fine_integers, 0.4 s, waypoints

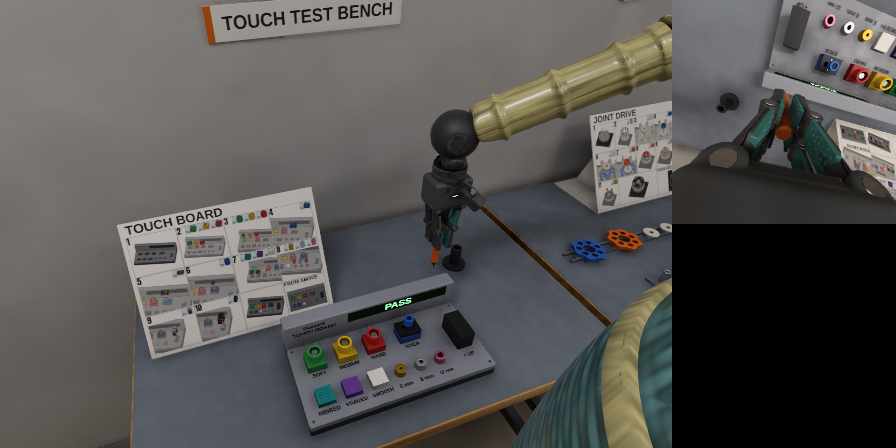R 658 -121 231, 0 0 -100, -4 100 0, 11. Base. Camera 52 279 799, 76 -22 -61, -29 -96 -1
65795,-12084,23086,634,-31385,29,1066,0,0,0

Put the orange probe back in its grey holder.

75969,-23785,21018,646,-31378,35,0,-4,0,-5
